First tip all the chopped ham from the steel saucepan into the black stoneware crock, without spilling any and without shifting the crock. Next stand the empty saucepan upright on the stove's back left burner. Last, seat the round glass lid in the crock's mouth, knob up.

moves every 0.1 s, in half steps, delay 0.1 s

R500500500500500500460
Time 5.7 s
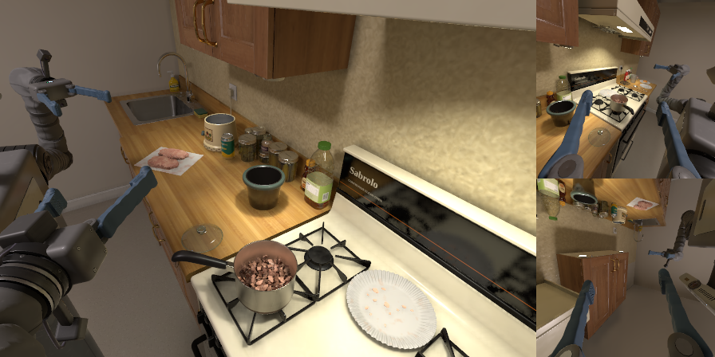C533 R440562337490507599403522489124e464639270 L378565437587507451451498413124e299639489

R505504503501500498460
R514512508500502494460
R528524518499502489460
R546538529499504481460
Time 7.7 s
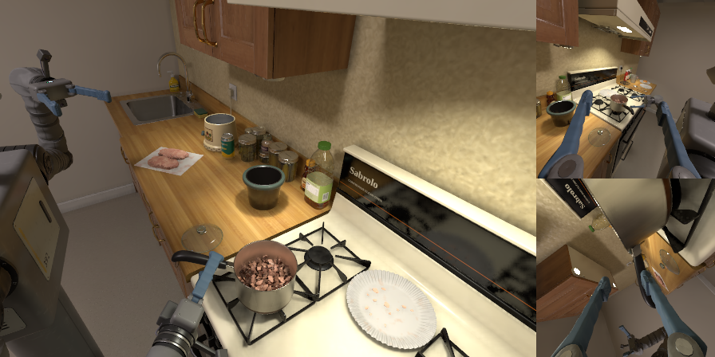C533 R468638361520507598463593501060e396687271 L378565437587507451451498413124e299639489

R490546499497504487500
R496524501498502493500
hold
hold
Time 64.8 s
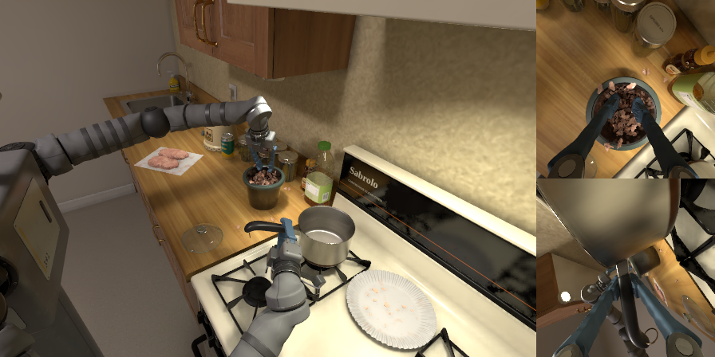C533 R514639403503506600470595495010e458653276 L500642483513596525594497465026e409592470

L500480500
L500478500
L500480500
L500486500
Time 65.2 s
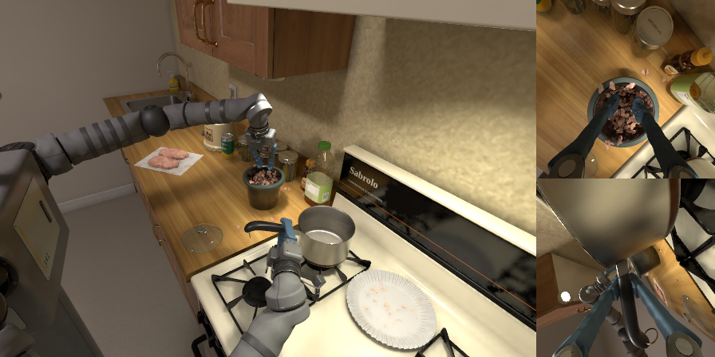C533 R514639403503506600470595495010e458653276 L500639483513596525594497465026e409590469

hold
hold
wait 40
L501502504500502500480
L504502507
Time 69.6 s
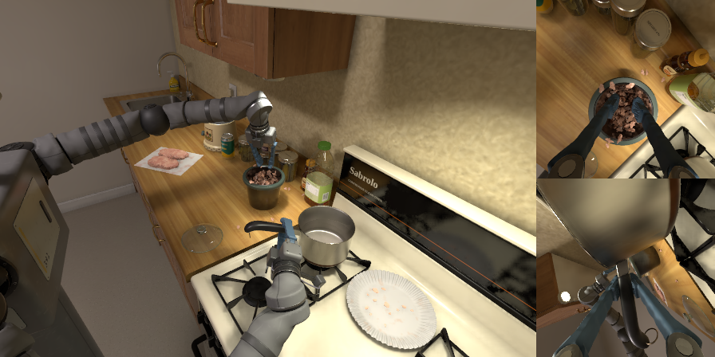C533 R514639403503506600470595495010e458653276 L500638483513596525594497465026e409589469

L509504513500504500500
L512506518500506500500
L513508520500508500500
L515508522500510500500
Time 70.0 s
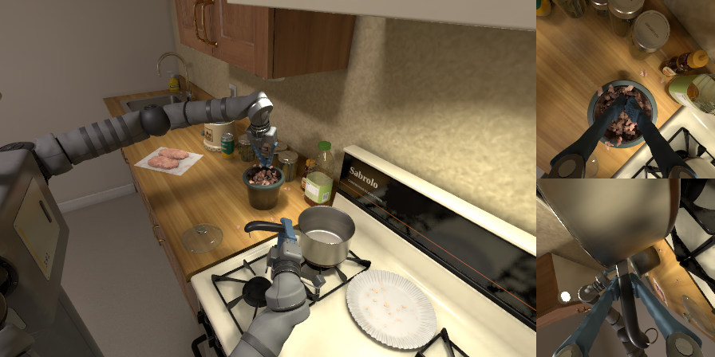C533 R514639403503506600470595495010e458653276 L501639484513596524593497463002e410589468

L515508522500510500500
L513508520500508500500
L510512515500506500500
L506514508
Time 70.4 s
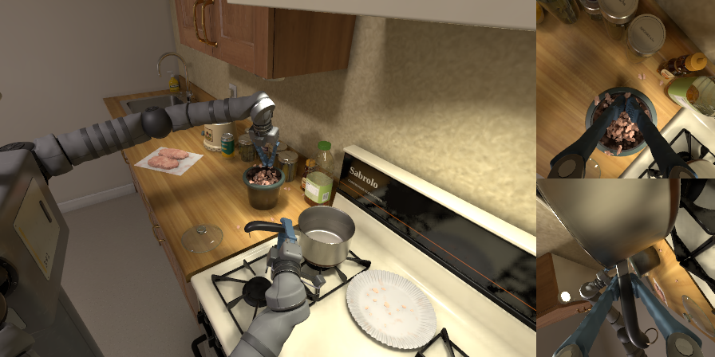C533 R514639403503506600470595495010e458653276 L503640488514596523591497458002e412590464

L502518501
L498518493
L495516488
L491514485
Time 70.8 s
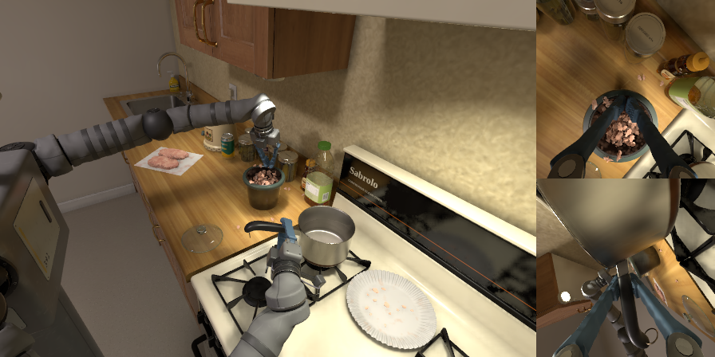C533 R514639403503506600470595495010e458653276 L504643488514596523590497457002e412592465

L492516483
L493518486
L494520490
L496520493
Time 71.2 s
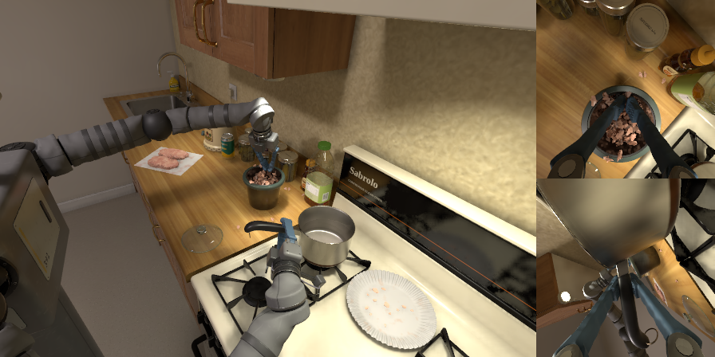C533 R514639403503506600470595495010e458653276 L503646486514596524590497457002e410594468

L496516491
L495510488
L495492488
L494474490
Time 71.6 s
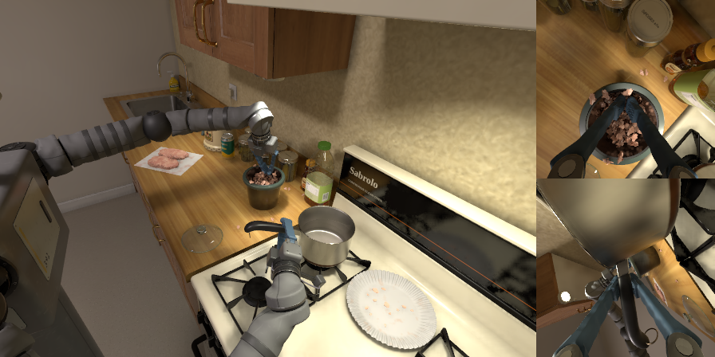C533 R514639403503506600470595495010e458653276 L502648485514596523590497457002e409595469

L495462495498496499500
L494458500496490499500
L490468508494478498500
L486480513490468499500
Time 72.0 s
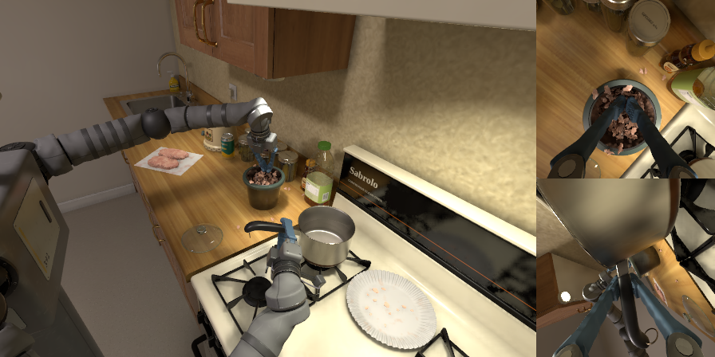C533 R514639403503506600470595495010e458653276 L501643484514596523592496460002e409591469

L483490516486458498500
L483494518484454498500
L483496518484452498500
L483496516484452498500
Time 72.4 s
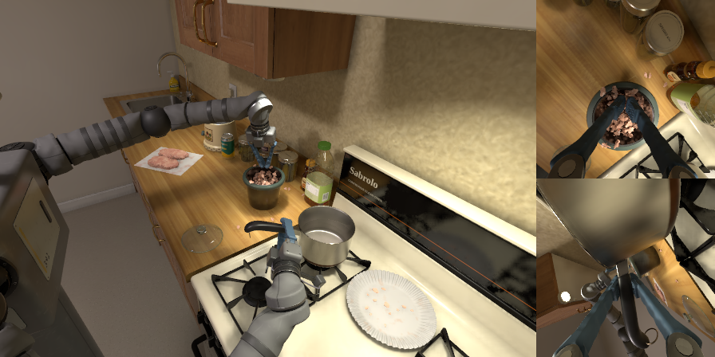C533 R514639403503506600470595495010e458653276 L499641486511598519597494478002e409590468

L483496516486452498500
L483498516486454498500
L486502515488462499500
L489506510490470497500
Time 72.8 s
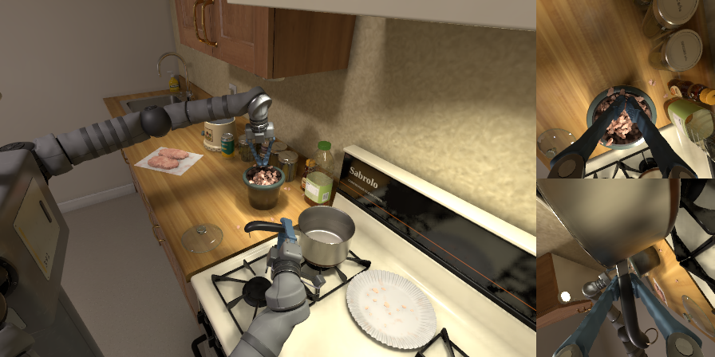C533 R514639403503506600470595495010e458653276 L496640489508599513599491507002e410590468

L494512500494482498500
L497516495
L499516487
L502516486
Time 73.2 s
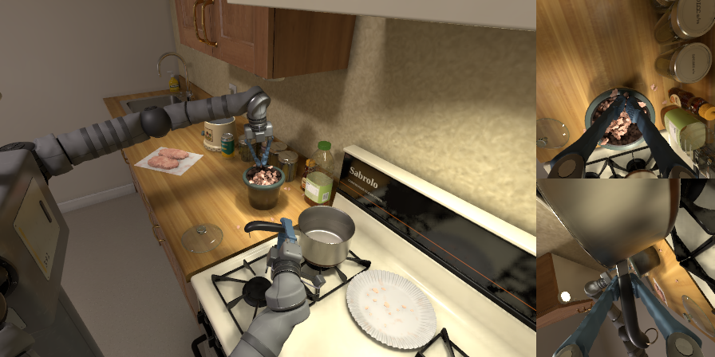C533 R514639403503506600470595495010e458653276 L495642489507599510598491518002e409591469

L502516484
L502518484
L502520486
L501520490
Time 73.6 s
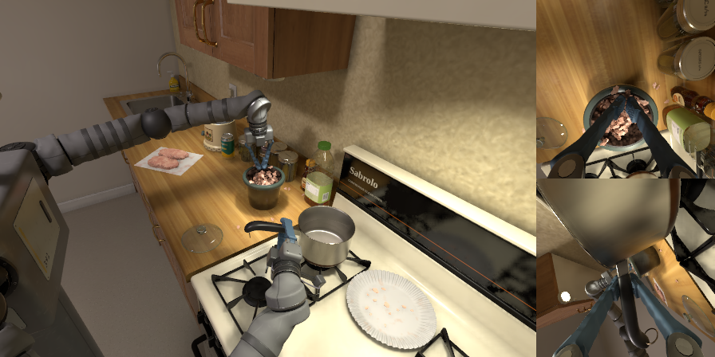C533 R514639403503506600470595495010e458653276 L496644487507599510598491518002e409593469

L501518490
L503514490
L503502488
L501486488
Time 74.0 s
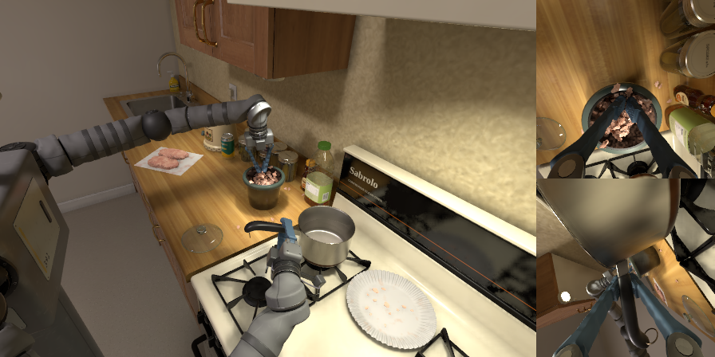C533 R514639403503506600470595495010e458653276 L496647486507599510598491518002e409594470

L501468490500498500500
L497456497498494499524
L493460504496482501500
L487470511494472500500
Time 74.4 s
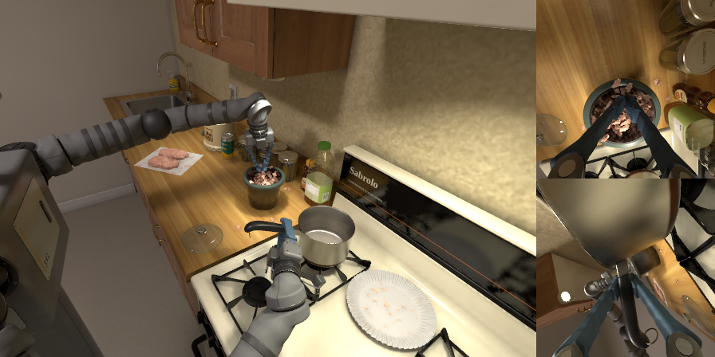C533 R514639403503506600470595495010e458653276 L496643484507599510598491520002e409591469

L483482516493462502500
L481488518491456502500
L478490519491452502500
L476492519491450502500
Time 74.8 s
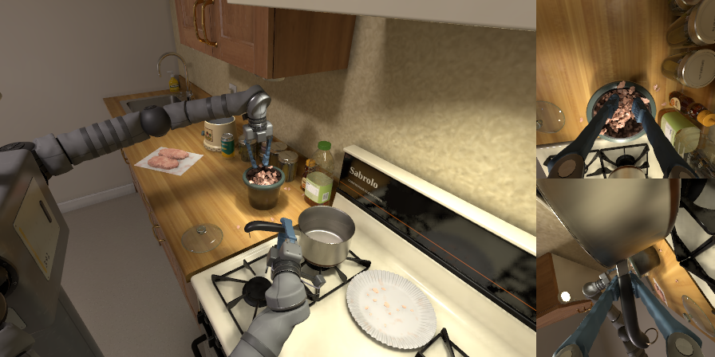C533 R514639403503506600470595495010e458653276 L493640486505600507592493539026e409590469

L478492521491450502500
L478494519491450502500
L481496518491456502500
L484500514493464502500
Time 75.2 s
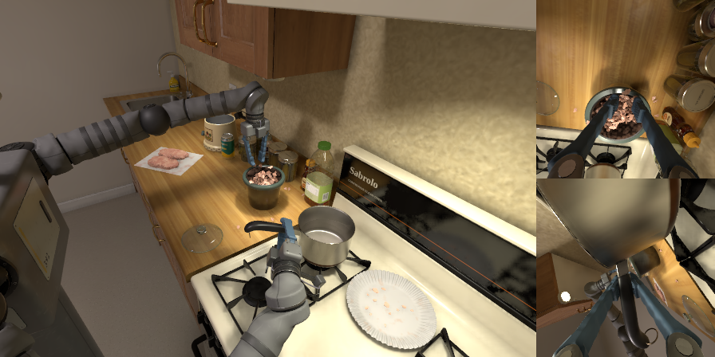C533 R514639403503506600470595495010e458653276 L490639489503600503580496560026e408589470

L489506510496476501500
L495512505
L498514501
L498512499
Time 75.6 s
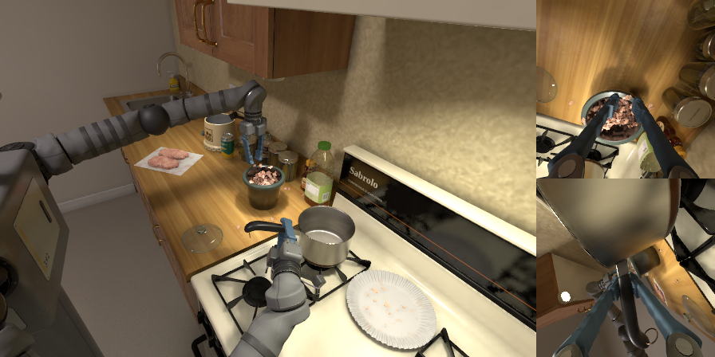C533 R514639403503506600470595495010e458653276 L488639491502600501569498572026e408590471

hold
hold
L499502502
hold
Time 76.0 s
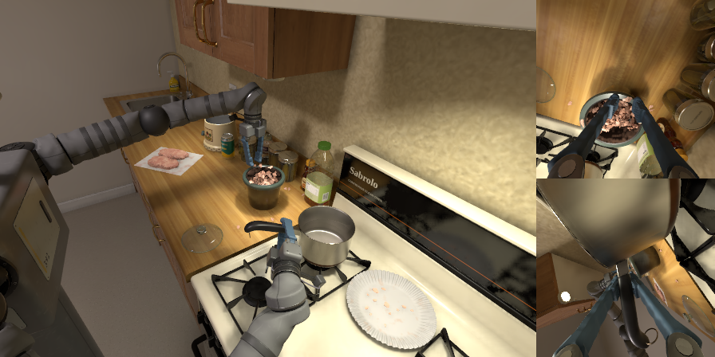C533 R514639403503506600470595495010e458653276 L488641491502600501569498573026e407591471

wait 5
L500502500
L502504499
L504508499
L504512499
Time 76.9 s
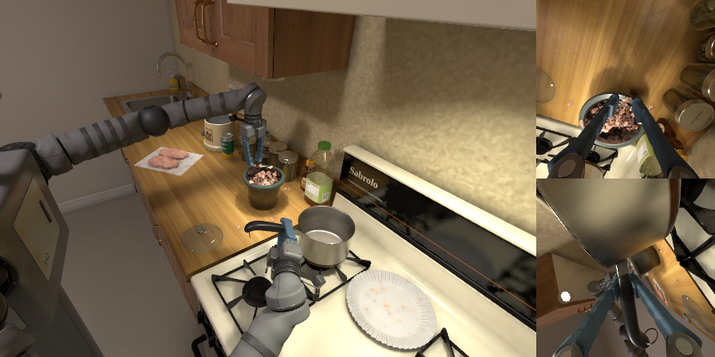C533 R514639403503506600470595495011e458653276 L488641491502600501569498573026e407591471

L504514499
L502514501
L502510501
L500508500
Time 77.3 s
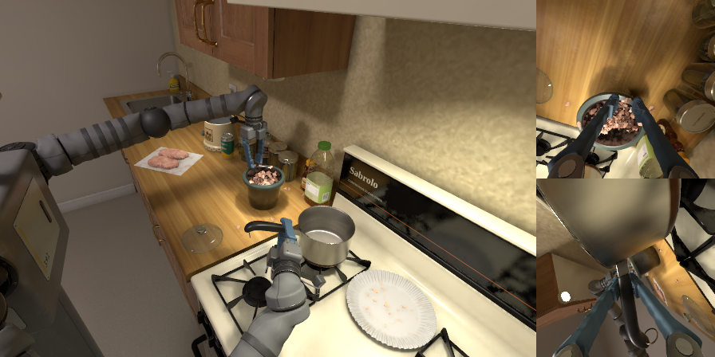C533 R514639403503506600470595495011e458653276 L489644491502600501569498573026e408592471

hold
hold
hold
L500502500500500500482
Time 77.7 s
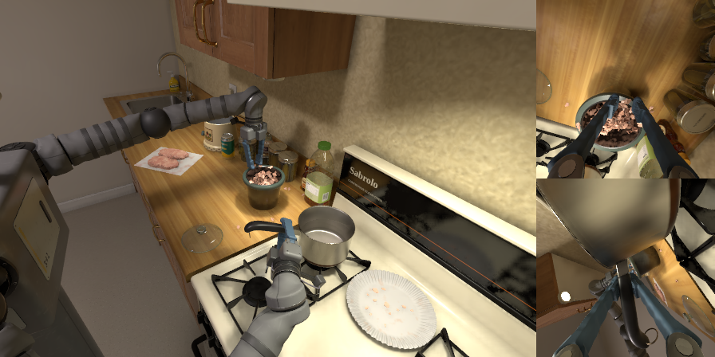C533 R514639403503506600470595495011e458653276 L489644491502600501569498573026e408593471

hold
hold
hold
hold
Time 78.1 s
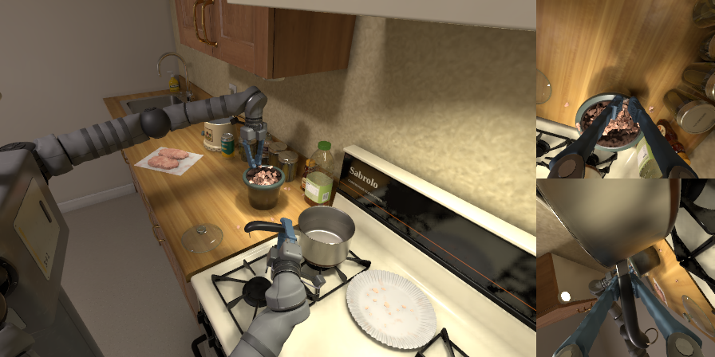C533 R514639403503506600470595495011e458653276 L489644491502600501569498573007e408593471

hold
hold
L500496500
L501494498
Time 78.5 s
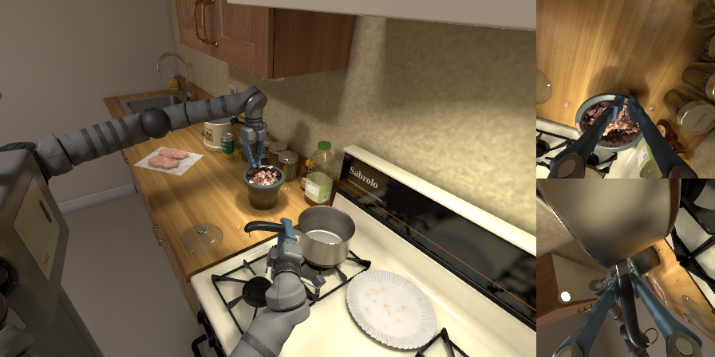C533 R514639403503506600470595495011e458653276 L489644491502600501569498573007e408593471

L503490495
L507488487
L512490478
L516492469
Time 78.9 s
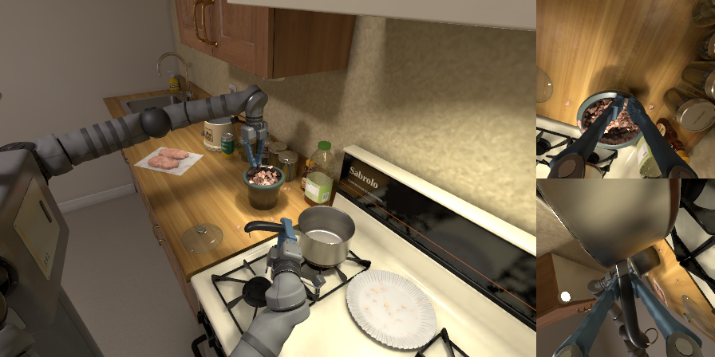C533 R514639403503506600470595495011e458653276 L490642490502600501569498573006e409591469

L518496463
L519498459
L518500463
L514502471500500500520
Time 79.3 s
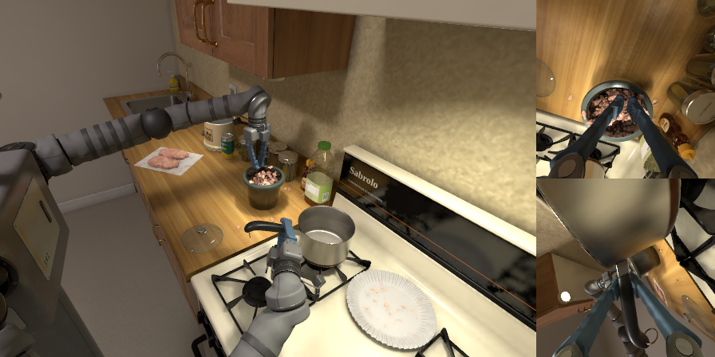C533 R514639403503506600470595495011e458653276 L493642484502600501569498573006e411591467

L509502482
L505500489
hold
hold
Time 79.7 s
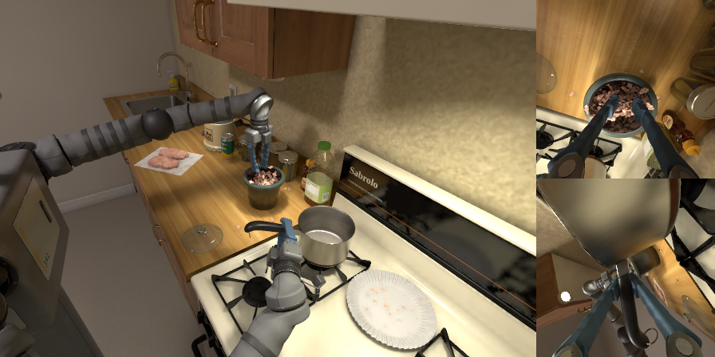C533 R514639403503506600470595495011e458653276 L494642481502600501569498573026e412591464

L500498500
L500494500
L500488500
L500484500
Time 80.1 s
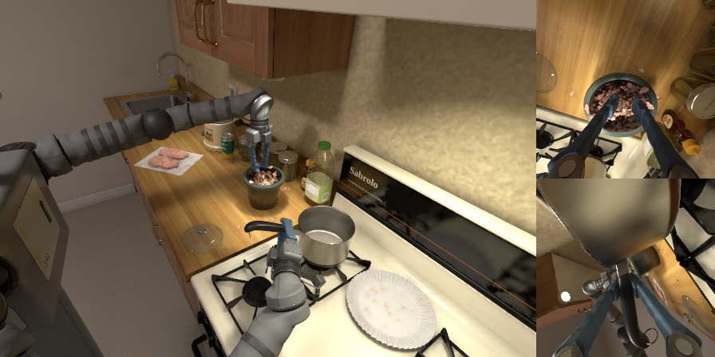C533 R514639403503506600470595495011e458653276 L494642481502600501569498573026e412591464

L500484500
L500488500
L500492500
hold
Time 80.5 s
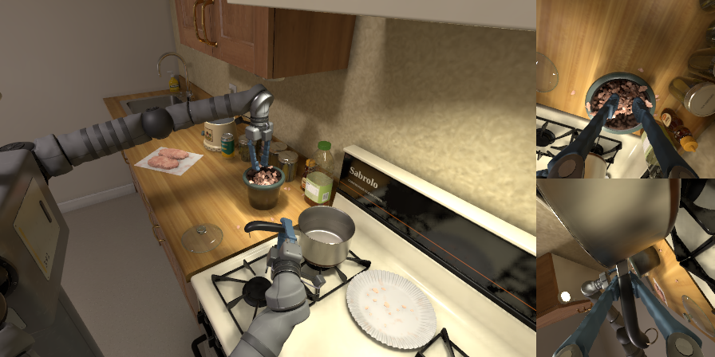C533 R514639403503506600470595495011e458653276 L494640481502600501569498573026e413589463

hold
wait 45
L499500502500492500500
L501500504500484500500
L500500508500472500500
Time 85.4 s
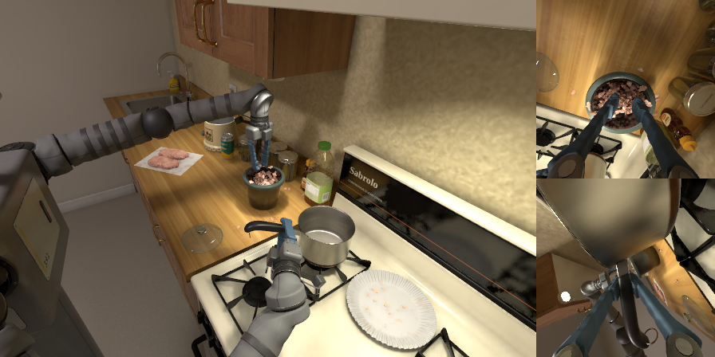C533 R514639403503506600470595495011e458653276 L494639482502600501568498573026e413589463

L501502513501462498500
L500502515501454498500
L501502519501452498500
L502502517501450498500
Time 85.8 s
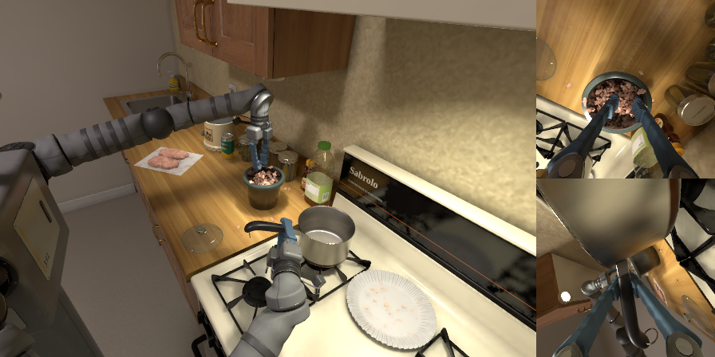C533 R514639403503506600470595495011e458653276 L494639483502600501554498584026e413589463

L502502517501450498500
L502502517501450498500
L502502517501452498500
L502502515501452498500
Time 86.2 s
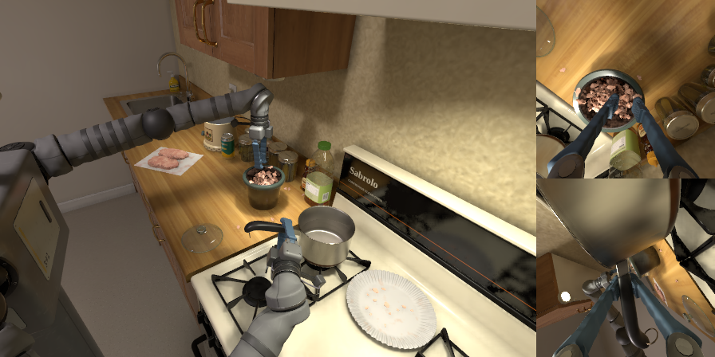C533 R514639403503506600470595495011e458653276 L495640486503600502529498596026e414589461

L502502517501452496500
L502502517501450496500
L500504516501452498500
L501508513501460498500
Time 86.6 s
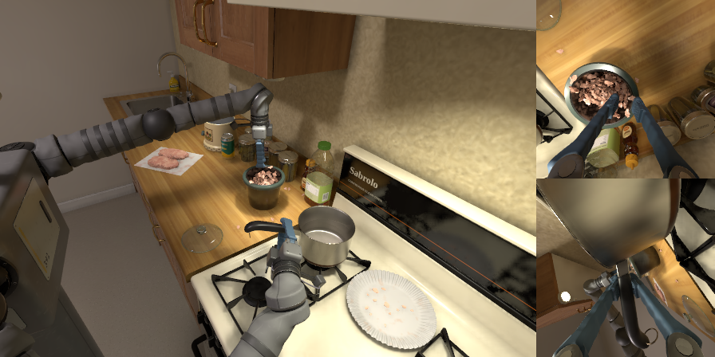C533 R514639403503506600470595495011e458653276 L495640488504600503503497600026e415589460

L502512509501470498500
L501516504
L501516498
L501514490
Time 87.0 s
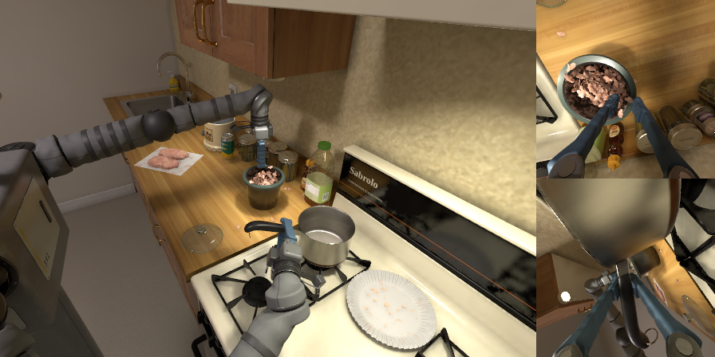C533 R514639403503506600470595495011e458653276 L495642490504600504484497599026e415590460

L502510486
L502506484
L503502482
L503502482
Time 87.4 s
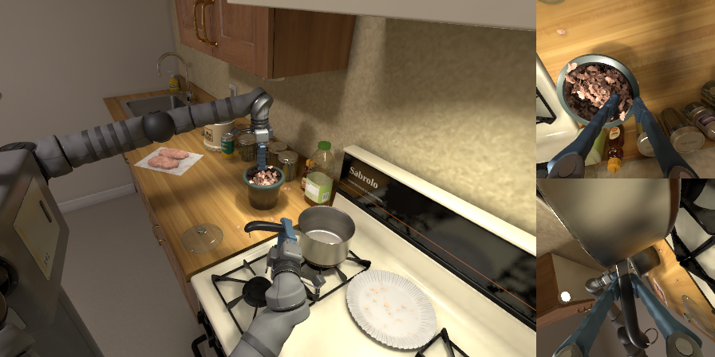C533 R514639403503506600470595495011e458653276 L496644488504600504483497598027e414592462

L503502482
L503506482
L502508484
L501510488
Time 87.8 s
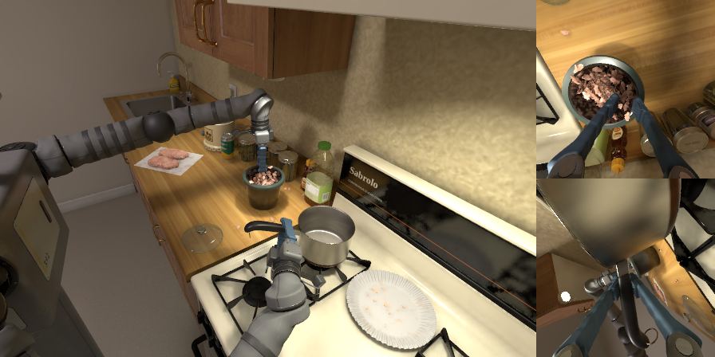C533 R514639403503506600470595495011e458653276 L496644485504600504483497598026e413593463

L503512490
L502514492
L502516492
L501510490
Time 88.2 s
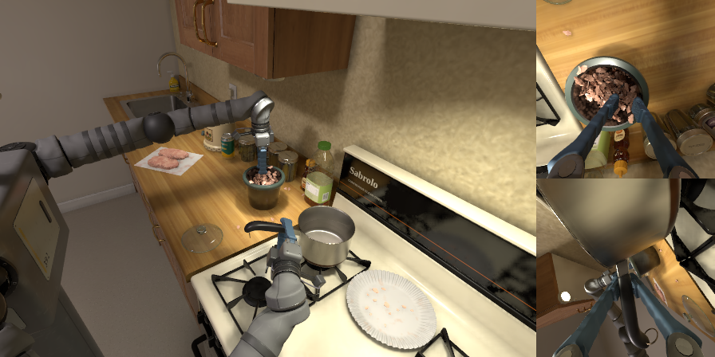C533 R514639403503506600470595495011e458653276 L496646484504600504483497598026e413594464

L502502486
L501486488
L501470490
L502462492
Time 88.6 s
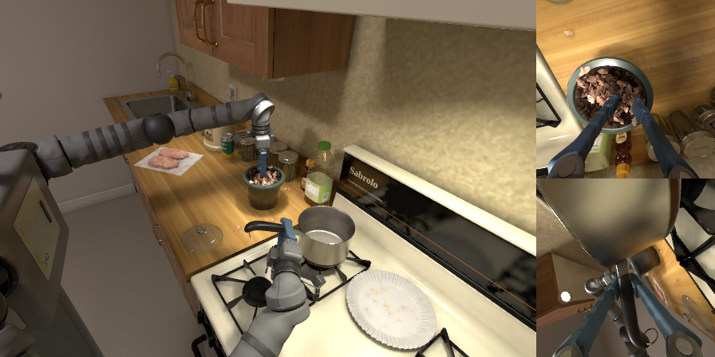C533 R514639403503506600470595495011e458653276 L497646482504600504483497598026e413595464

L501464496
L501474498
L500482500
hold
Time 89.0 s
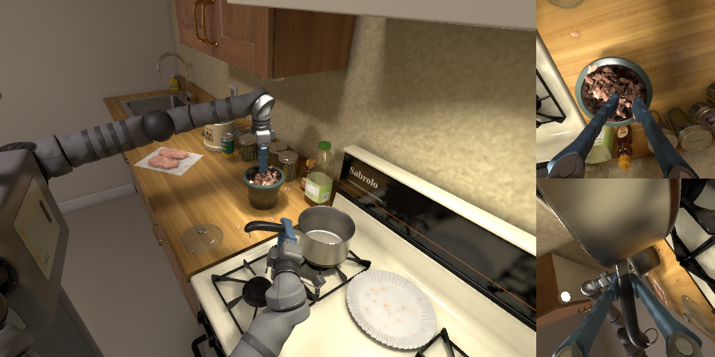C533 R514639403503506600470595495011e458653276 L497641481504600504483497598026e414591462

hold
hold
hold
hold
